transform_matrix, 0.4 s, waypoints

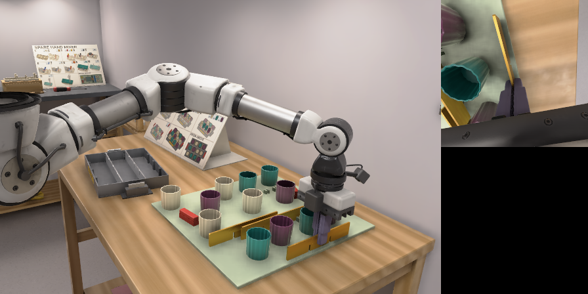R 787 -187 33, 0 0 -100, 1 -100 0, 2. Base. Camera 218 -647 467, 53 79 -32, 84 -55 3
matrix: 1.000 0.013 0.002 0.787 0.013 -1.000 0.005 -0.187 0.002 -0.005 -1.000 0.033; gripper: 0.002
base: 0.000 0.000 0.000

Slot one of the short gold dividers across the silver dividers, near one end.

matrix: 1.000 0.013 0.003 0.785 0.013 -1.000 0.004 -0.180 0.003 -0.004 -1.000 0.094; gripper: 0.000
